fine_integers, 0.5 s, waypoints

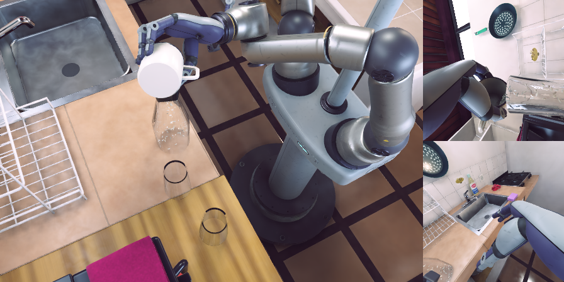R 312 -245 232, 67 27 -69, 31 -95 -7, 106, tips 16 -12 136, 28 115 137, 5 116 138, -18 116 134. L 536 -33 318, 78 62 -11, -56 60 -57, 67, tips 18 -8 137, 26 -90 138, 6 -93 138, -15 -90 134. Camera 681 416 893, -24 -41 -88, -88 47 2
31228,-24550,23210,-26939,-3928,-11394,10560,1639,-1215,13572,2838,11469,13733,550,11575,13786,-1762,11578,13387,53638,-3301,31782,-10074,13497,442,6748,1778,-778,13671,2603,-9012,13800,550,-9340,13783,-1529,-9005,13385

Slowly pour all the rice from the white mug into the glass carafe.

31227,-24541,23201,-26940,-3932,-11389,10560,1639,-1214,13573,2838,11469,13733,550,11575,13786,-1762,11577,13388,53519,-3565,31798,-9455,13061,723,5215,1843,-3772,13276,2511,-7491,13596,550,-8428,13597,-1532,-8543,13306
